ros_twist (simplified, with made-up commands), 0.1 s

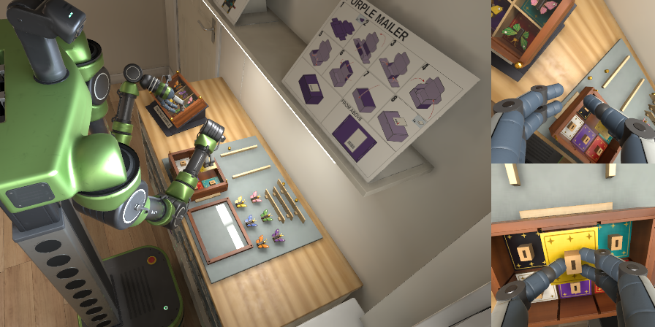R 466 186 892, 0 -8 -100, 1 -100 8, 13, tips 0 -15 145, 12 15 147, -12 15 147. L 412 402 1033, 50 0 -87, 61 -71 35, 24, tips 0 21 146, 12 -20 147, -12 -20 147. Base. Camera 108 -701 1982, 36 56 -75, 90 -42 11

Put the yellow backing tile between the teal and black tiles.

right_twist: {linear: {x: -0.001, y: -0.001, z: -0.092}, angular: {x: 0.00, y: 0.00, z: 0.00}}
right_gripper: {position: 0.000}
right_thumb: {thumb_x: 0.000, thumb_y: 0.000, thumb_z: 0.000}
right_index: {index_x: 0.000, index_y: 0.000, index_z: 0.000}
right_middle: {middle_x: 0.000, middle_y: 0.000, middle_z: 0.000}
left_twist: {linear: {x: 0.000, y: 0.000, z: 0.000}, angular: {x: 0.00, y: 0.00, z: 0.00}}
left_gripper: {position: 0.024}
left_thumb: {thumb_x: 0.000, thumb_y: 0.000, thumb_z: 0.000}
left_index: {index_x: 0.000, index_y: 0.000, index_z: 0.000}
left_middle: {middle_x: 0.000, middle_y: 0.000, middle_z: 0.000}
cmd_vel: {linear: {x: 0.000, y: 0.000}, angular: {z: 0.00}}
